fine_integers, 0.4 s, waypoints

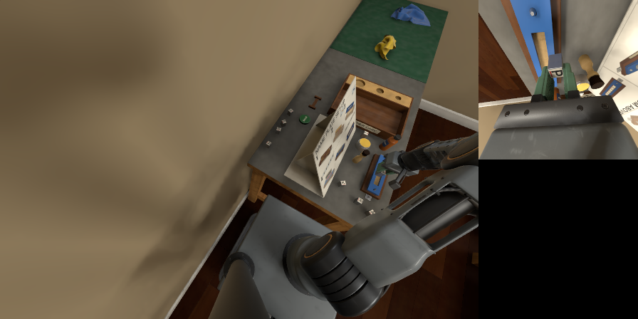R 545 -162 93, 11 12 -99, -11 99 11, 19. Base. Head 31 65. Camera -7 198 791, 36 22 -90, 52 -86 0
54452,-16157,9323,-1576,30206,1729,1916,0,0,0,5447,11307

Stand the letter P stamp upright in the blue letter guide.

55207,-18712,6688,641,30220,1746,1125,8,0,-1,5437,11299
